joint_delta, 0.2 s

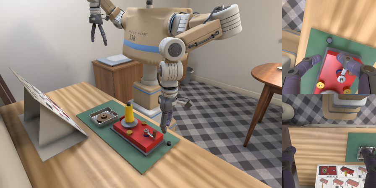R joints 143 21 -103 119 -70 45 101, 288 -152 339, 0 0 -100, 0 100 0, 126, tips 0 -74 146, 0 74 147. L joints 110 59 -127 96 -68 7 -32, 369 448 98, -1 0 -100, 93 37 -1, 29, tips 0 23 146, 0 -22 146. Torso joints 503. Base. Camera 801 765 522, -60 -65 -47, -73 68 0

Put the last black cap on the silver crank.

R501500500499499501498500i500500500 L460527513482519475415501t500500500i500499500 B500500500
